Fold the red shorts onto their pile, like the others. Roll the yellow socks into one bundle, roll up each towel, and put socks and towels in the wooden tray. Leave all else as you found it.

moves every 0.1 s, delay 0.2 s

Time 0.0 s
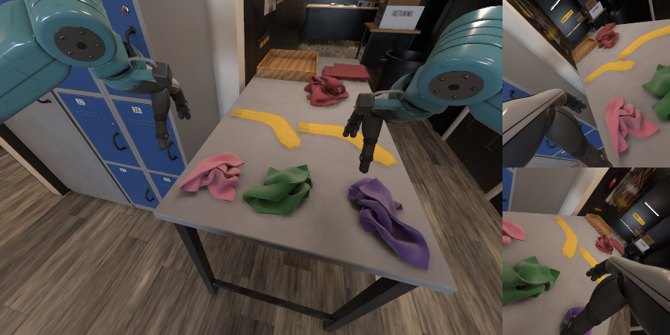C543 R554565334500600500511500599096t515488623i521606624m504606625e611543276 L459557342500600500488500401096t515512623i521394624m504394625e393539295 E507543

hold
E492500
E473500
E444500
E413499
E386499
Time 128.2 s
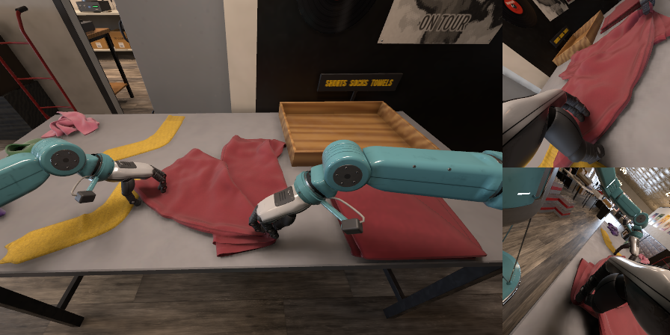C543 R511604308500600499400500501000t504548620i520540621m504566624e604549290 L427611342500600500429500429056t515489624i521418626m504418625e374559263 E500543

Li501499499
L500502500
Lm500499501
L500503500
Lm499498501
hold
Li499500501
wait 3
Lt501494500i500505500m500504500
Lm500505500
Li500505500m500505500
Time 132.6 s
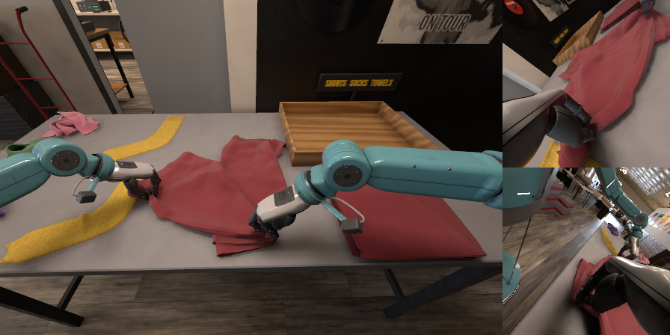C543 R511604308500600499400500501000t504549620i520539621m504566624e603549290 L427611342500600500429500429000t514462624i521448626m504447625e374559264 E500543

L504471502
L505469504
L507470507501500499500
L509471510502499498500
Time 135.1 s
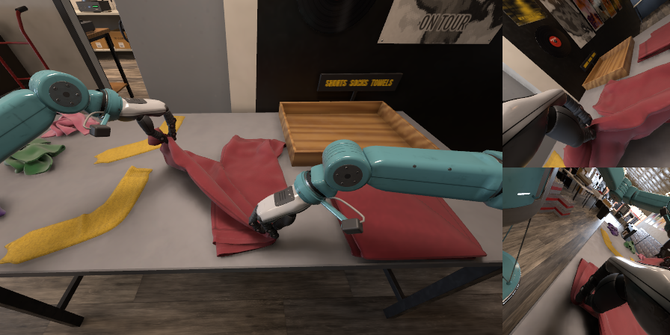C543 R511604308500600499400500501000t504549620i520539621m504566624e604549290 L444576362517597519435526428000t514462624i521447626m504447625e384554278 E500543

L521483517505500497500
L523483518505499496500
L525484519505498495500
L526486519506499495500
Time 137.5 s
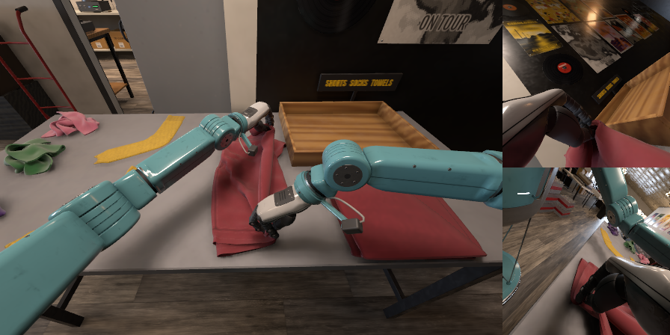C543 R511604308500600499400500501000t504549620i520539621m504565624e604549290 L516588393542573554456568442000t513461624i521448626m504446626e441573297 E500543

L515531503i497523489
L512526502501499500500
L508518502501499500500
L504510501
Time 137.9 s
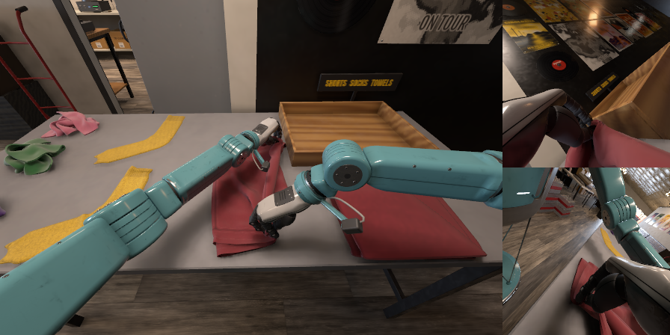C543 R511604308500600499400500501000t504549620i520539621m504565624e604549290 L523601394542571556458570443000t513461624i522448626m503446626e452573296 E500543

L501503501
hold
hold
Li497522489
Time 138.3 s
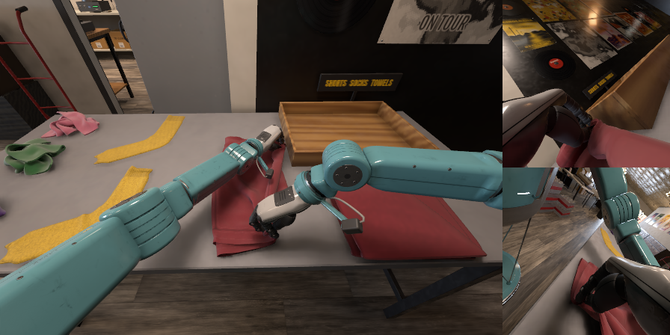C543 R511604308500600499400500501000t504549620i520539621m504565624e604549290 L524604395541571557458570443000t513462624i522448626m503446626e455572296 E500543

Lt505478491i498512494m502506496
Lt503499498i499495498m501493498
Lt502515500i500483499m501488499
Lt502518501i500480500m500486499
L500500500t501518501i500483500m500487500
Lt500507500i500494500m500493500
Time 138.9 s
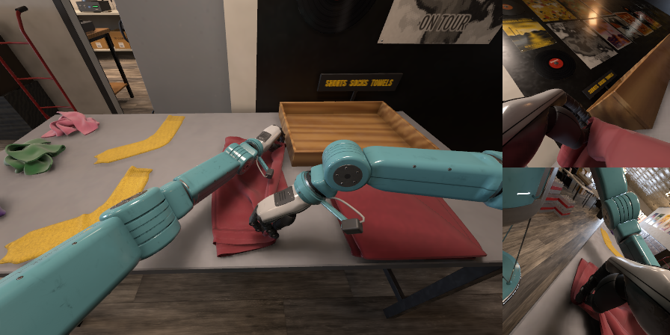C543 R511604308500600499400500501000t504549620i520539621m504565624e604549289 L524604395541571557458570443007t514463623i521443625m504440625e455572296 E500543

Lt500502500m500498500
Li500502500
hold
hold
hold
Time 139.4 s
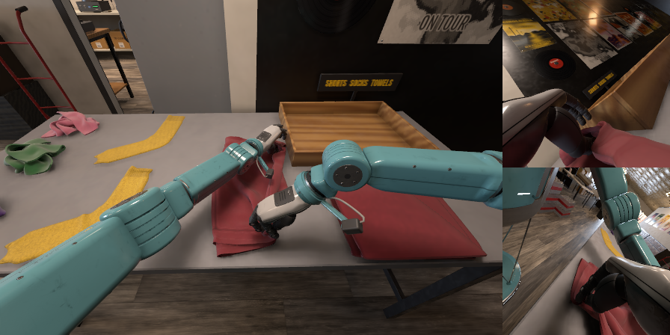C543 R511604308500600499400500501000t504549620i520539621m504565624e604549290 L524604395541571557458570443034t515478624i521429625m504428625e455572296 E500543

hold
L499492497499500500500t500507500i500493500m500494500
L497482494t500515500i500488500m500488500
L491472490t500518500i500484500m500484500e474517495
L485466485t500511500m500489500
L478469480499501501500
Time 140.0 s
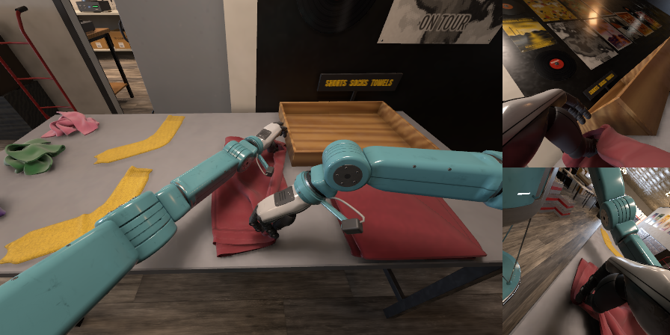C543 R511604308500600499400500501000t504549620i520539621m504565624e604549289 L523599393541572556458570442052t515487624i521420625m504420625e449577294 E500543

L474475476497503502500
L471480474495504504500
L469484474493505505500
L468487474492506506500e459489498
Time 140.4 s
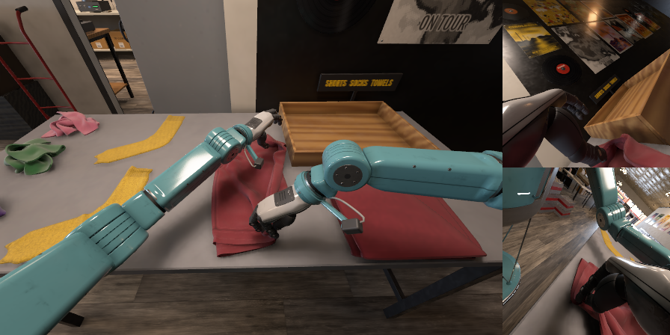C543 R511604308500600499400500501000t504549620i520539621m504565624e604549289 L515588385541573555456568442068t515495624i521412625m504412625e436581293 E500543

L468488474491507507500
L468489473491507507500
L468491472491507507500
L470493471491508508500
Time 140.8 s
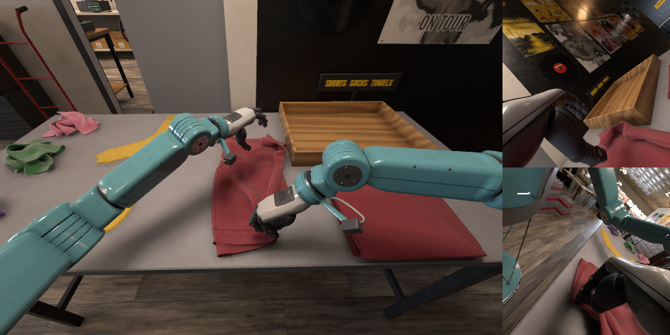C543 R511604308500600499400500501000t504549620i520539621m504565624e604549289 L500582374537582544446557438068t515495624i521412625m504412625e418577292 E500543

L472494469491509508500
L475496466492509508500
L477499464492510509500
L480502463493511509500
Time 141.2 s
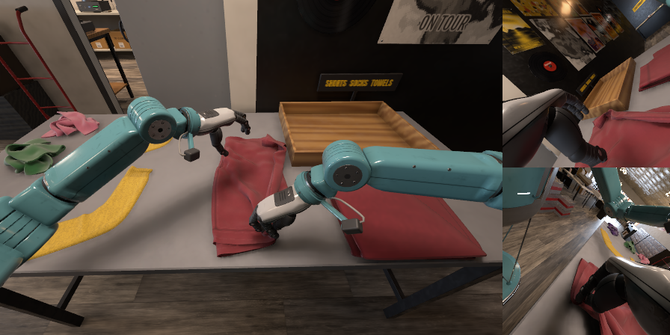C543 R511604308500600499400500501000t504549620i520539621m504565624e604549289 L485579359530591528432541439068t515495624i521412625m504412625e400569287 E500543

L482505463493511508500
L484509463494511508500
L487511464494512508500
L489513464494513507500
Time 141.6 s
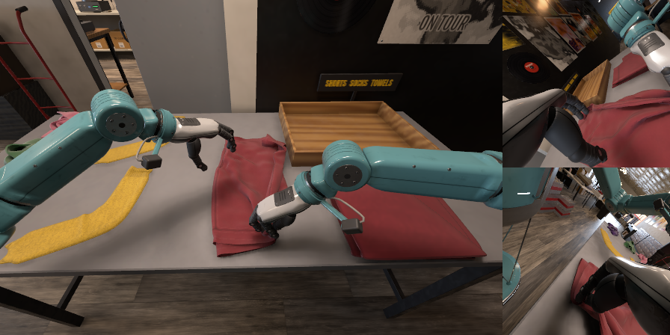C543 R511604308500600499400500501000t504549620i520539621m504565624e604549290 L477580344522596517421528446068t515495624i521412625m504412625e393566283 E500543

L490515464495513507500
L492516465496512507500
L494517467496512507500
L497515473496510506500
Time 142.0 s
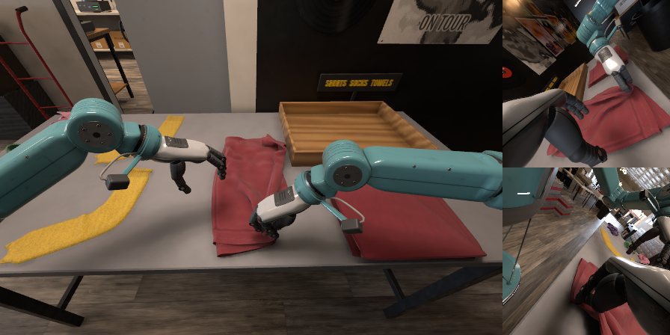C543 R511604308500600499400500501000t504549620i520539621m504565624e604549289 L471586326512599507409514462068t515495624i521412625m504412625e386565277 E500543

L498511480497507504500
L499506489498504502500
hold
hold
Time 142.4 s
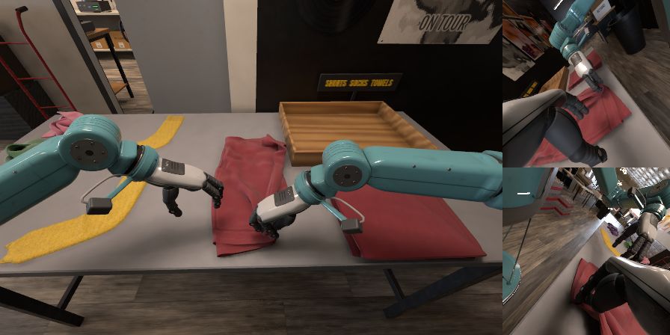C543 R511604308500600499400500501000t504549620i520539621m504565624e604549290 L469592315505600502404505473068t515495624i521412625m504412625e385566275 E500543

hold
hold
R500500500500501502500 L505503499500501501500t500496500i500504500m500503500e501498503
R501500500501503504500 L510508497500502502500i500503500m500501500
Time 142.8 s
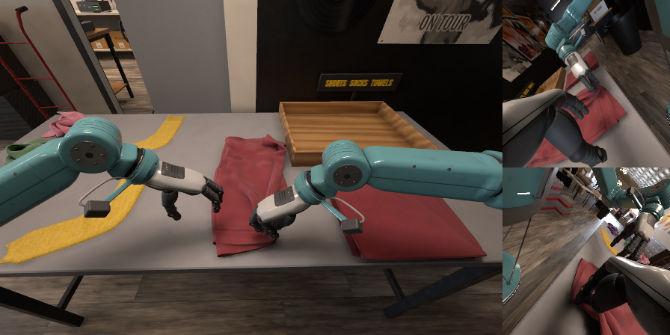C543 R511604308500600499400500501000t504549620i520539621m504565624e604549290 L469592315505600501404505474068t515495624i521412625m504412625e385566275 E500543

R503501500501505507500 L515513495500503503500t501487500i500509500m500504500
R503502500501506510500 L517517494499503503500t500499500i500502500m500501500
R503503499501507512500 L517520495499502502500t500491500i500507500m500505500
R503502499502507513500m500493497 L515521496500502502500t500503500i500498500m500502500
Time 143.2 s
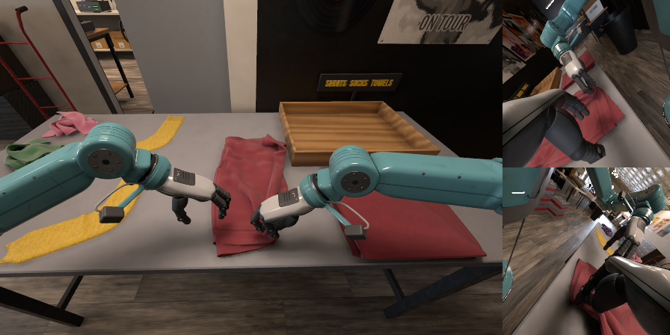C543 R512605308490599500401490508000t504549620i520539621m504565624e608552286 L475597313501600500403501478055t516487624i521418625m504415625e389568279 E500543

R503502499503507513500 L512520497500501501500
R503503500503506513500 L509518499
R502503500502504511500 L506515499t500502500
R501502500501503509500 L503511500
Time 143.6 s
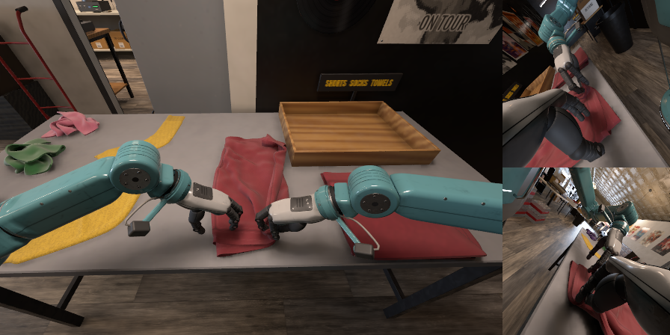C543 R512606308471596506406470517000t504549620i520539621m504565624e615557277 L480606312499600500402499479057t515489625i521417625m504417625e393572280 E500543

hold
hold
hold
L500501500
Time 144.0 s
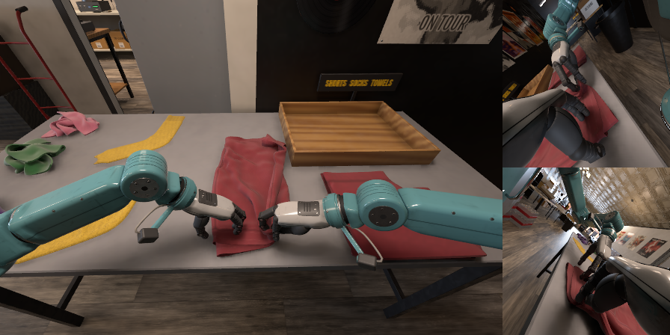C543 R512606308464593508409463519000t504549619i520539621m504565624e617559274 L481609312499600500402499479058t515489625i521417625m504417625e394574280 E500543

L500502500
L500504500
L500505500
L500505500
L500505500
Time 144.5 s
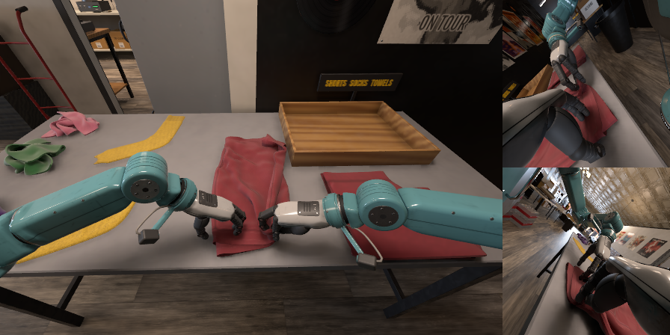C543 R512606308464593507409463519000t504549619i520539621m504565624e617559275 L481610312499600500402499479058t515489625i521416625m504417625e394574279 E500543

L500506500
L500507500
L499500500i500500501m500499501
L499499500m500498501
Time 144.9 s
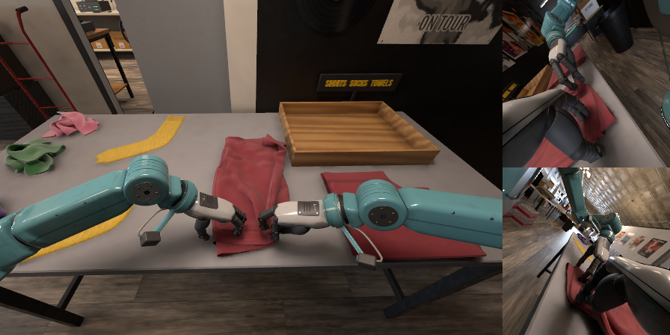C543 R512606308464593508409463519000t504549619i520539621m504565624e617559275 L481611312501600500402501479057t515489625i521417625m504418625e394575279 E500543

hold
hold
hold
hold
Li500499500
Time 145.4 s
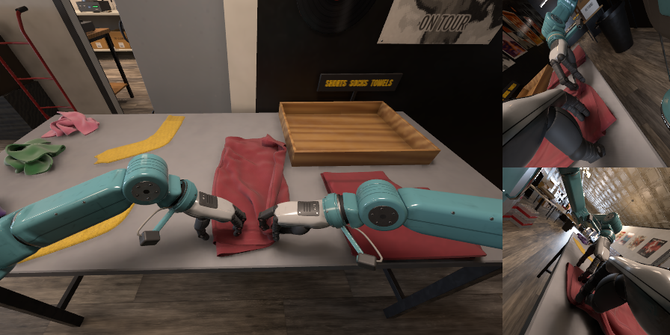C543 R512606308464593508409463519000t504549619i520539621m504565624e617559275 L481611312500600500402500479058t515489625i521417626m504417625e394575279 E500543

L499502500
L500503500
L500503500
hold
Lm500499500
hold
Li500499499
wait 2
Lt500495500i500505500m500505500
Li500506501
L499503500m500505500
Lt500496500i500505500m500505500
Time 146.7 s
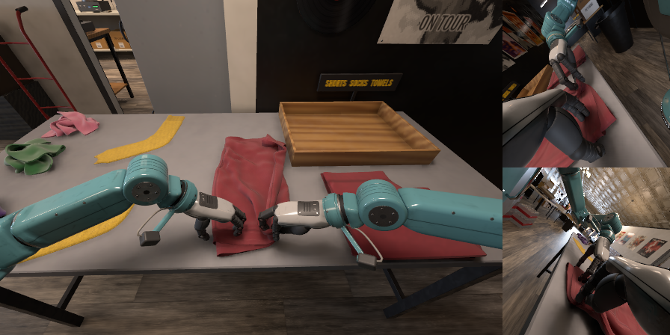C543 R512606308464593508409463519000t504549619i520539621m504565624e617559275 L481611312500600500402500479052t515486625i521419625m504420625e394575279 E500543

Lt500496500i500505500m500505500
Lt500496500i500505500m500505500
Lt500496500i500505500m500505500
L499504499t500496500i500505500m500505500
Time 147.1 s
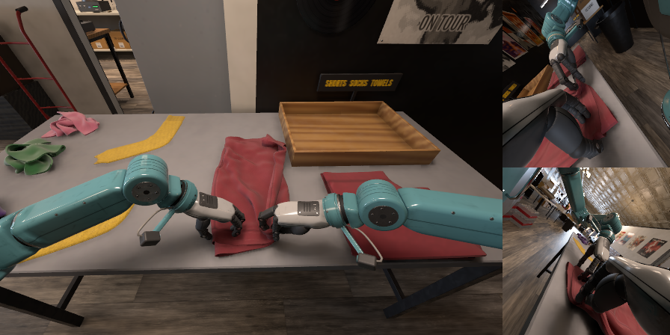C543 R512606308464593508409463519000t504549619i520539621m504565624e617559275 L481611312500600500402500479044t516483625i521423625m504424625e394575279 E500543

Lt500496500i500505500m500505500
Lt500495500i500505500m500505500
L498504500t500495500i500505500m500505500
Lt500495500i500505500m500505500
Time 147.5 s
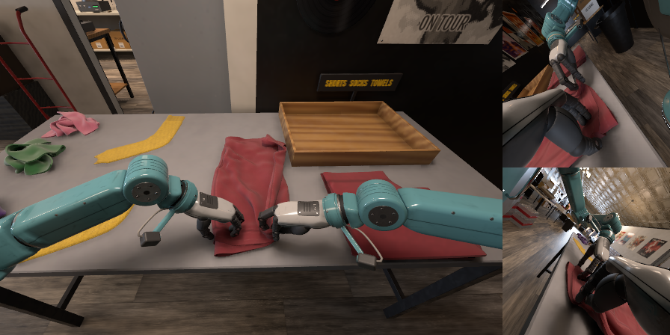C543 R512606308464593508409463519000t504549619i520539621m504565624e617559275 L481611312501600500402501479036t516479625i521426625m504429625e394575279 E500543

Lt500495500i500506500m500506500
Lt500494500i500506500m500506500
Lt500494500i500506500m500506500
Lt500494499i500507499m500506499
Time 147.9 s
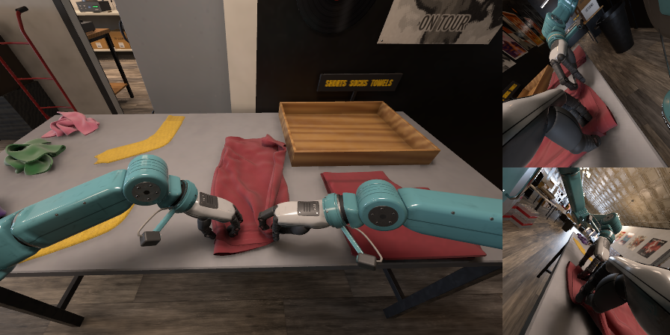C543 R512606308464593508409463519000t504550619i520539621m504565624e617559275 L481611312501600500402501479026t515473625i521431626m504434626e394575279 E500543

Lt500494499i500507499m500507499
Lt500494499i500507499m500507499
Li500505500
Lt500495500i500505500m500506500
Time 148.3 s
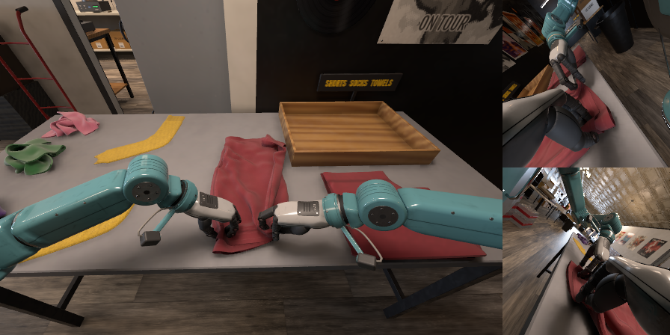C543 R512606308464593508409463519000t504550619i520539621m504565624e617559275 L481611312501600500402501479016t515468624i521436625m504439626e394575279 E500543

Li500506500m500501500
Lt500495500i500501500m500501499
Lt500494500
Lt500493499i500500499
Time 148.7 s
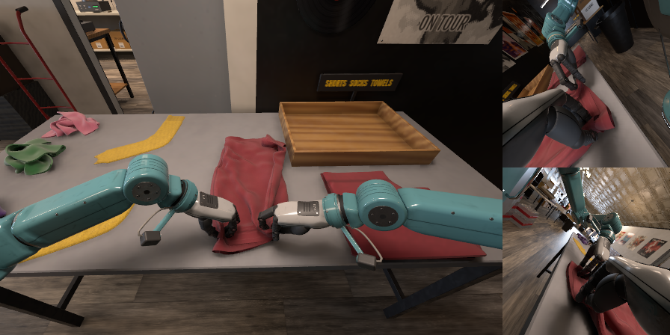C543 R512606308464593508409463519000t504550619i520539621m504565624e617559275 L481611312500600500402501479011t515466625i521439626m504441626e394575279 E500543

Lt501492499
Lt501492499
Lt501494499
L499504499t502487495i499509497m500505498
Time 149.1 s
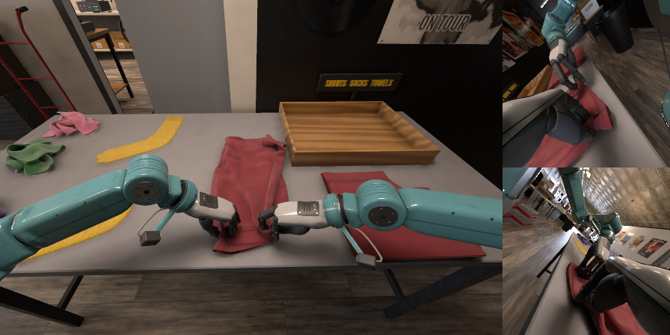C543 R512606308464593508409463519000t504550619i520539621m504565624e617559275 L481611312500600500402500479008t514461625i521437626m504440626e394575279 E500543

Lt503475489i499517494m501510496
Lt505467483i499523491m501513494
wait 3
R500498501 L498499499
R500495501 L498493499
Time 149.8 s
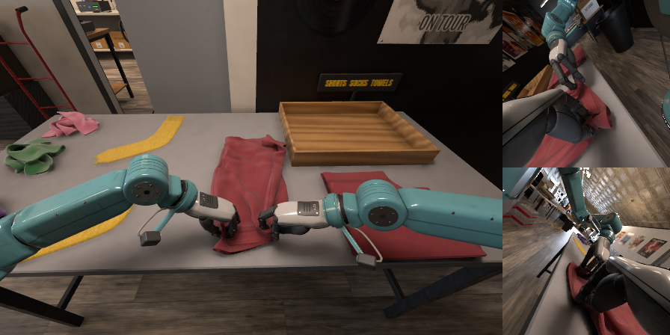C543 R512606308464593508409463519000t504550619i520539621m504565624e617559275 L481611312500600500402500479003t515458624i522439625m504441625e394575279 E500543

R500491502 L498486500
R501489503 L498481501
R500487504 L497479502500500500500
R500486504499500500500 L497478502499500498500
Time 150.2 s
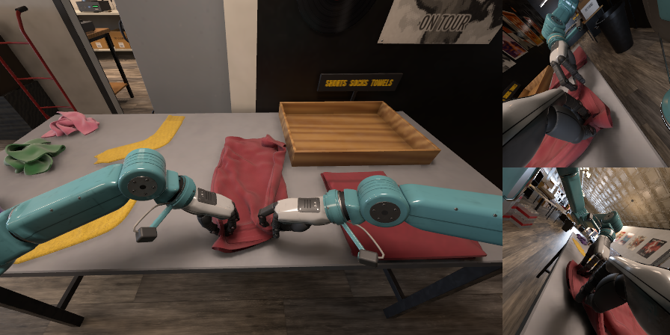C543 R512603309464593508409463519000t504550619i520539621m504565624e617558275 L481607312500600500402500479003t515458624i523439625m504441625e394573280 E500543

R500484505498500500500 L498478503499499497500
R500483506497501500500 L498478504499499496500
R500482506497501500500 L497479504498498494500
R499480507496501500500 L497479505497498493500
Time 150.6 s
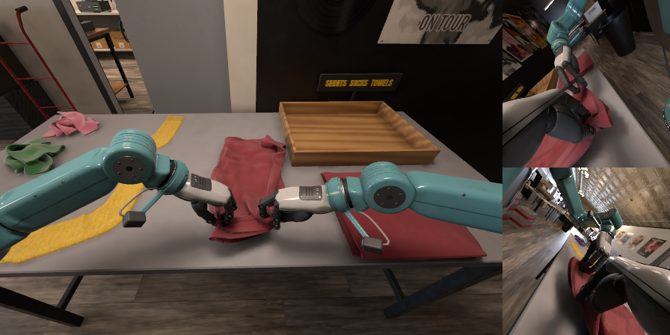C543 R512597311464593506409463520000t504550619i520539621m504565624e617555276 L480597313503600499402503478003t515458624i523439625m504441625e393570281 E500543

R499480507495501500500 L497479506497498492500
R499479507495501500500 L497480506497498491500
R499480507495502501500 L497482506496497490500
R500480508495502501500 L498483506496497490500
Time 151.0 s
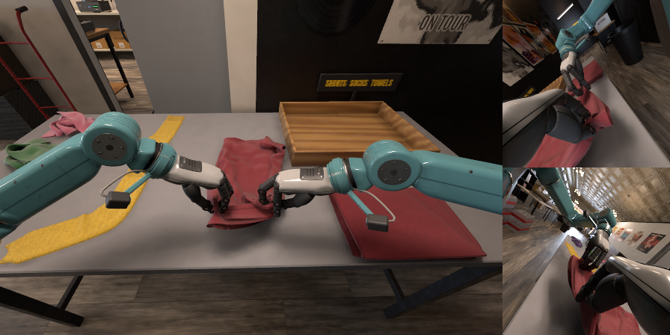C543 R512588314464593500410465524000t504550619i520539621m504565624e616552278 L479588315514599495404513475003t515458624i523439625m504441625e391568280 E500543

R500484506495501500500e497491505 L499487505497498492500
R500488504496500500500e497491504 L499491504498499494500
R500494502e498496502 L499495502
L499499500500499499500
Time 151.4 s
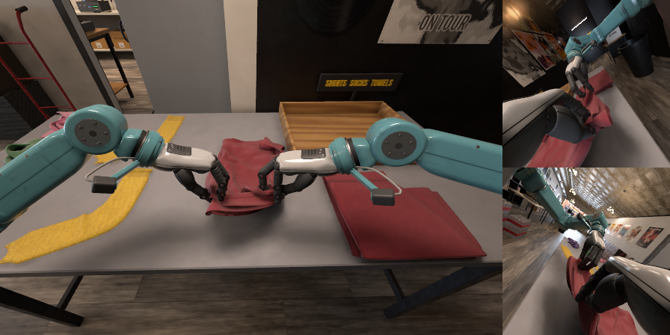C543 R512581316463593494410466528000t504550619i520539621m504565624e614549280 L479582317527596491407523471003t515458624i523439626m504441625e389568279 E500543

R500500500
L500500500
hold
hold
R500494503498502500500 L500494503498499499500
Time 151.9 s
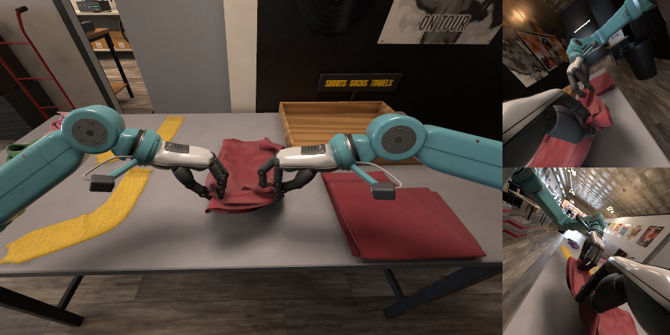C543 R512580317463593493410466529000t504550619i520539621m504565624e614548281 L479581318529595491408525470003t515458624i523439626m504441625e389568278 E500543

R501487508496504501500 L499487507496496497500
R501479512493506503500 L498479511494494496500
R502474514491508504500 L499473513493493495500
R502471515491508504500 L499470514492492494500
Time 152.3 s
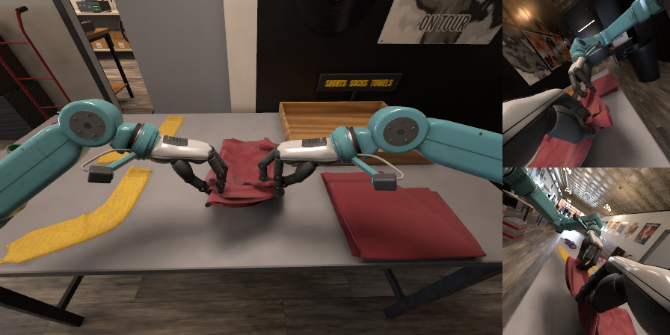C543 R512575320461591490413466535000t504550619i520539621m504565624e613547281 L479576320533594487411527464003t515458624i523439626m504441626e389567280 E500543

R502471515491508504500t514520490 L498470514492491494500
R501470515492507505500 L498471513493492494500
R502471514492507505500 L498471512493492493500
R502471513492508505500e498488502 L499470512493492493500e501488505
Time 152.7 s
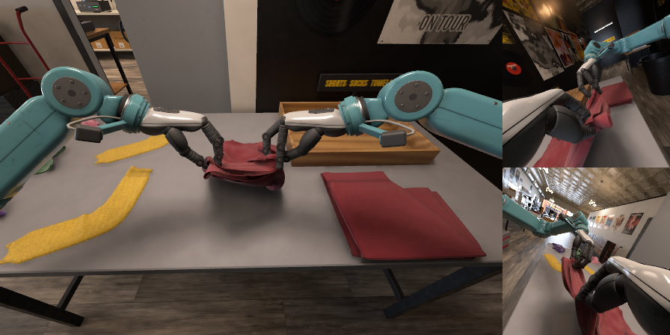C543 R512562326453587483420467550000t504550619i520539621m504565624e612543283 L479563326543588481418529450003t515458624i523439626m504440626e391563283 E500543

R502471513493507505500e498487502 L499470512493492493500
R502470513494507506500 L498470512494493493500
R502470512494507506500 L498471512495493493500
R502469511494507506500 L498470511495493493500
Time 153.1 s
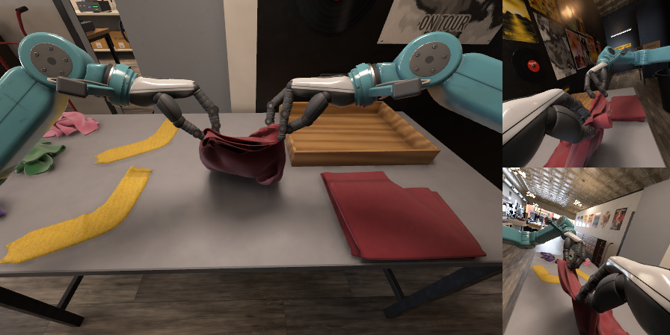C543 R513550331446581479427467560000t504550619i520539621m504565624e611539284 L479551331553582478427531440003t514458624i523439626m504440626e392559285 E500543

R502469511495507507500 L498469510495493492500
R502470511496507507500 L499469510496493492500
R502470511496506507500 L499470510497493492500
R502469510496506507500e498489500 L498470510497493492500
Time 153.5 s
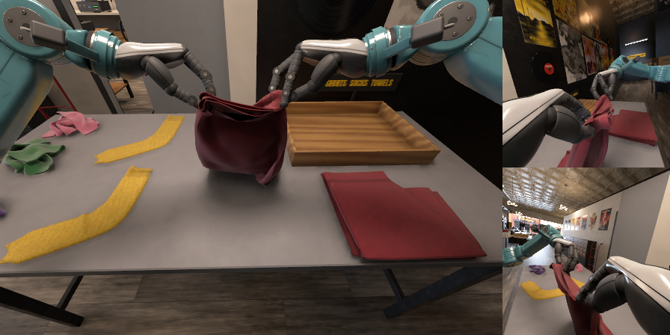C543 R513535336435573479439466571000t504550619i520538621m504565624e610535285 L478536336565573478438534429003t514458624i523439626m504440626e394554287 E500543

R502469509497506508500e499488499 L498470509496494492500
R502470509497506508500 L499469509497494492500
R502470509497506508500 L499469509497494491500
R502469509497506509500 L498470509497493491500
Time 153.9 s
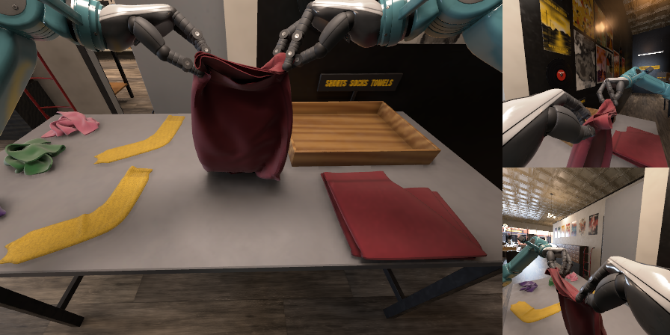C543 R513521341425564481449464578000t504550619i520538621m504565624e609530285 L478522340575563481449537422003t514457624i523439626m504440626e395550289 E500543

R502469508497506509500 L498469508498493491500e500488501
R502469507498506509500 L499469507498494491500
R502469507499506509500 L499469507498494491500
R503470507499506510500 L499469507498494491500
